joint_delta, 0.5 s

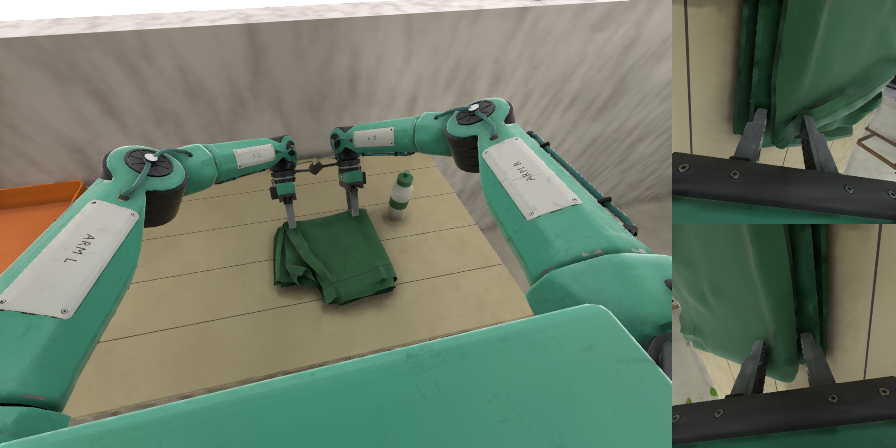R joints 87 16 -122 54 -53 93 -62, 625 -176 62, -59 0 -81, 81 3 -59, 35. L joints 84 -3 -125 40 -44 93 126, 619 13 60, -60 0 -80, -80 -3 60, 35. Torso joints 675. Base. Head -12 52. Camera 131 -17 659, 60 -13 -79, -21 -98 0

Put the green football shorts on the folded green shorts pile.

R515485509458495520485500 L519488505464493516484500 B500500500
